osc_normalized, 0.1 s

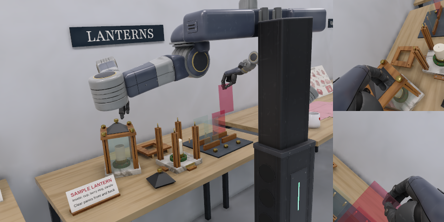R 506 -318 329, 28 9 -96, 91 30 30, 0, tips 20 56 113, 22 66 127, 4 63 125, -10 40 66, -22 39 60. L 412 340 325, 0 -1 -100, -85 52 0, 62, tips 15 -8 125, 24 -85 125, 6 -85 126, -10 -40 66, -21 -39 60. Base. Camera -669 716 591, 86 -46 -23, -49 -87 -8

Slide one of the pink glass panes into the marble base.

[-0.010, 0.071, 0.049, -0.002, 0.001, 0.068, 1.00, 0.000, 0.000, 0.000, 0.000, 0.000, 0.000, 0.000, 0.000, 0.000, 0.000, 0.000, 0.000, 0.000, 0.000, 0.000, 0.000, 0.000, 0.000, 0.000, 0.000, 0.000, -0.30, 0.000, 0.000, 0.000, 0.000, 0.000, 0.000, 0.000, 0.000, 0.000, 0.000, 0.000, 0.000, 0.000, 0.000, 0.000, 0.000, 0.000, 0.000]
